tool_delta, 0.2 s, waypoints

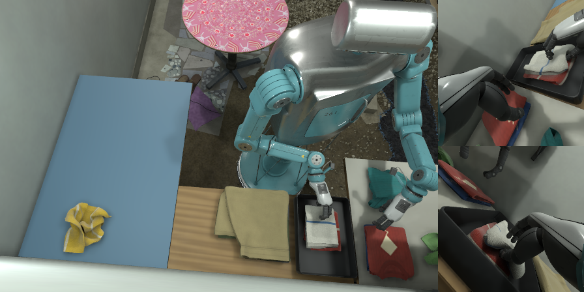R 440 1147 215, 7 87 -48, 13 -49 -86, 31, tips 17 25 125, 21 72 126, 4 70 125. L 628 1066 182, -5 100 -7, 56 9 82, 46, tips 15 -16 124, 21 -78 125, 4 -78 125. Base. Camera 1213, 2 92 40, 100 -2 0

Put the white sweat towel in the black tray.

R500501499500500500517t498490500i500506500m500507501 L500500500500500500499t500500500i500500500m500499500 B500500500
